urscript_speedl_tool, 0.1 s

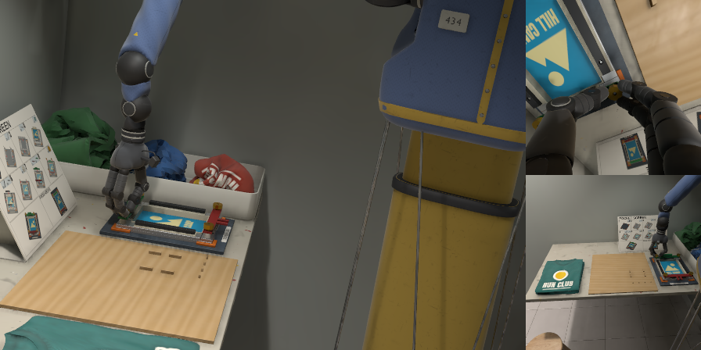R -247 730 2026, 0 100 0, -56 0 -83, 13, tips 0 -19 176, 15 16 178, -15 17 178. Camera 803, 4 28 96, 99 -15 0

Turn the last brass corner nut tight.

speedl(in_tool([0.004, -0.001, 0.000, 0.01, 0.00, 1.81]), a=5)
rq_move(255)
set_thumb([0.000, 0.000, 0.000])
set_index([0.000, 0.000, 0.000])
set_middle([0.000, 0.000, 0.000])
